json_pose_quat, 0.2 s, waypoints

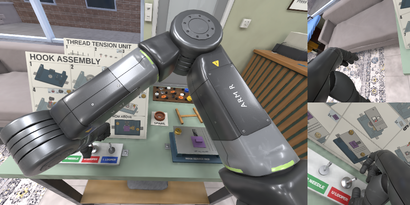R 408 9 54, 0 0 -100, 88 -48 0, 19, tips 17 23 106, 17 71 108, 6 44 68, -10 42 60, -21 40 54. L 419 371 312, 0 0 -100, -100 0 0, 96, tips 15 12 123, 21 -106 124, 4 -106 125, -13 -107 122, -28 -104 102. Base. Head -29 32. Camera 153 -40 416, 65 -41 -64, -48 -87 8
{"right": {"position": [0.408, 0.009, 0.054], "rotation": [0.001, 0.861, 0.509, 0.002], "gripper": 0.019, "thumb": [0.017, 0.023, 0.106], "index": [0.017, 0.071, 0.108], "middle": [0.006, 0.044, 0.068], "ring": [-0.010, 0.042, 0.060], "little": [-0.021, 0.040, 0.054]}, "left": {"position": [0.419, 0.371, 0.312], "rotation": [0.002, 0.708, -0.707, -0.001], "gripper": 0.096, "thumb": [0.015, 0.012, 0.123], "index": [0.021, -0.106, 0.124], "middle": [0.004, -0.106, 0.125], "ring": [-0.013, -0.107, 0.122], "little": [-0.028, -0.104, 0.102]}, "base": [0.000, 0.000, 0.000], "head": [-0.505, 0.560]}

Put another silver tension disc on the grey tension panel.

{"right": {"position": [0.392, -0.030, 0.087], "rotation": [0.004, 0.888, 0.459, 0.013], "thumb": [0.016, 0.023, 0.106], "index": [0.016, 0.071, 0.108], "middle": [0.006, 0.043, 0.072], "ring": [-0.010, 0.040, 0.063], "little": [-0.021, 0.040, 0.056]}, "left": {"position": [0.419, 0.370, 0.312]}, "head": [-0.504, 0.560]}
